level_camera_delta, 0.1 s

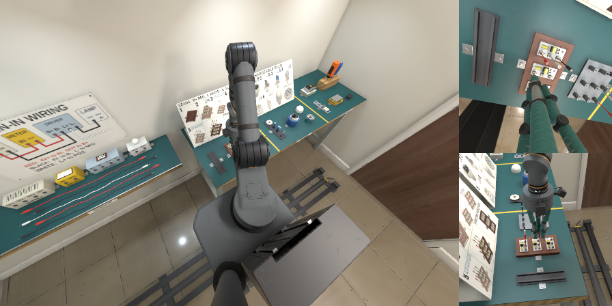R 31 796 545, 0 100 -1, -4 1 100, 16. Camera 892, 0 85 53, 100 0 0

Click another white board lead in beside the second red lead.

R502483501
